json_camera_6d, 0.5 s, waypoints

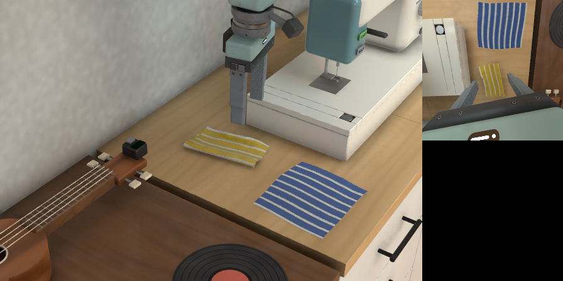R 65 -64 1247, -1 83 56, -41 51 -76, 80. Camera 763, 1 -83 -56
{"arm": {"position": [0.065, -0.064, 1.247], "rotation": [0.912, 0.241, -0.331, -0.410, 0.511, -0.756], "gripper": 0.080}}

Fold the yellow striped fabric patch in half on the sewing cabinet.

{"done": true}
